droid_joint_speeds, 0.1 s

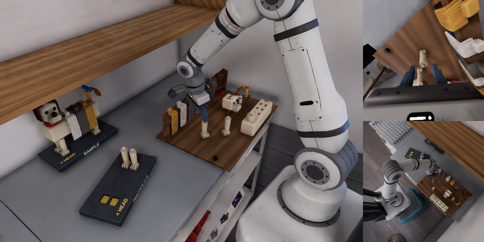R joints 1 23 115 -17 48 -57, 507 -57 122, -9 -22 -97, 93 -37 0, 42. Torso joints 484. Base. Camera -21 564 699, 58 -56 -60, -71 -71 -2

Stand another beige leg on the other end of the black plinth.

[0.03, 0.08, 0.03, -0.03, -0.11, 0.01, 0.67, 0.000, 0.000, 0.000, 0.00]
